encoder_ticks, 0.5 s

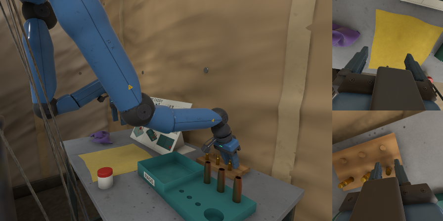R joints 7 21 65 0 -61 0, 648 -286 50, 42 -6 -91, -12 -99 0, 34. L joints 0 -8 127 0 -114 0, 382 216 171, 9 0 -100, 0 -100 0, 94. Torso joints 773. Base. Camera -5 -685 399, 60 78 -18, 79 -61 0
2128,2285,2790,2045,1356,2050,34,2048,1958,3492,2048,750,2049,94,773,0,0,2048

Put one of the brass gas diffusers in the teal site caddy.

2128,2285,2790,2045,1355,2050,0,2048,1958,3492,2048,750,2049,94,773,0,0,2048
